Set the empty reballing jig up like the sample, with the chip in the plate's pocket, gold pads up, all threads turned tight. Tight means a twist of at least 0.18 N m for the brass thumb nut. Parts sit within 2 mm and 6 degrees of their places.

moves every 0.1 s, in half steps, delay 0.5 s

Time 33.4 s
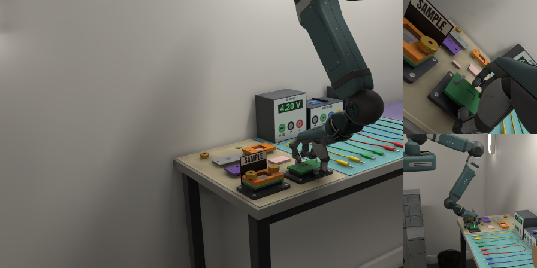C517 R557603500489598517450480584029t516517608i516578608m506544565e559479504

Rt500497504i500503506m500499500
Rt500497505
hold
R500498500
R500486500t499499502
R500472500
R500466500t500499500i500501500m500500503
R500470500t500498500i499501500m500500506
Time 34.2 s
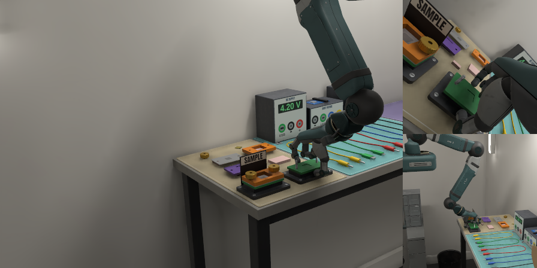C517 R557603500489598517450480584033t516514611i516581614m506543565e559478504

R500482500i499502500m500500506
Rm500500506
Ri500501500
hold
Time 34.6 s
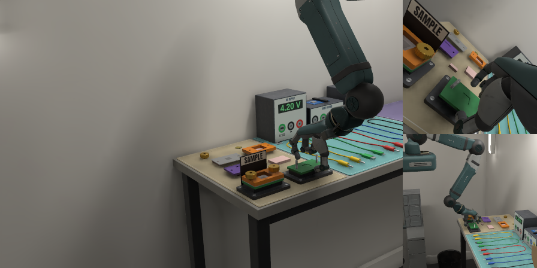C517 R557599500489598517450480584034t515513614i516581614m506543565e558476505

R499500504t501504495i501494493m500500502
R487500521498500499500t502511493i502489493
R475500540497500497500t502511493i502489494
R462500564495500496500t501509497i501491499
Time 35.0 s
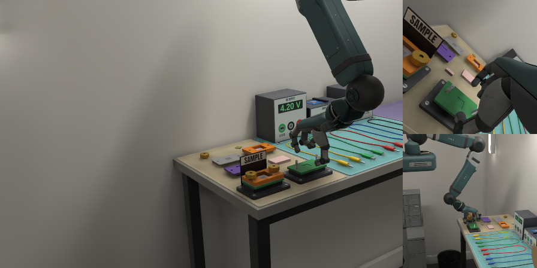C517 R557595500489598517450480584037t515511614i515583614m506543572e558472506

R451498579495500496500t501509499
R447498586495500496500i501495500
R444498587495500496500t500499500i501498499m500500499
R443498589495500496500t500504497i502490496m500500497
